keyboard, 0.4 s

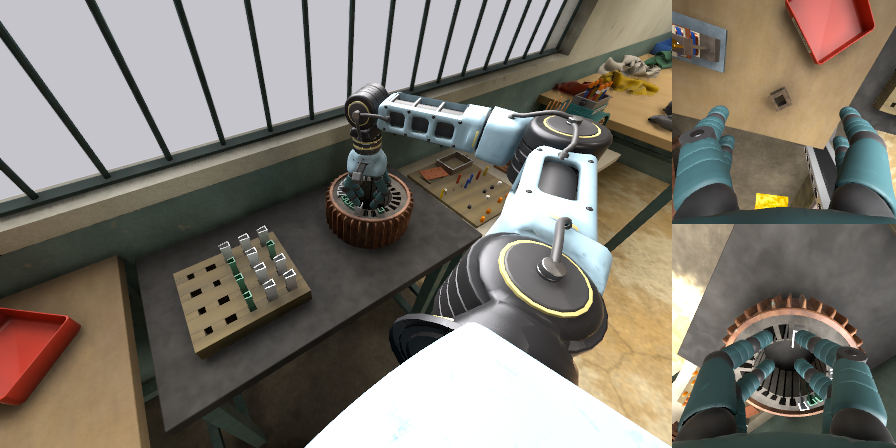R 75 446 514, 8 100 -2, -95 8 30, 22, tips 19 -19 131, 19 19 131, -19 20 132, -19 -19 132. L -539 304 -2, 0 100 0, 66 0 75, 112, tips 19 66 131, 19 -66 131, -19 -66 131, -19 66 131. Base. Head -49 46. Camera 591, 0 72 69, 100 0 0

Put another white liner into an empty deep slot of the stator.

R> f17 x1
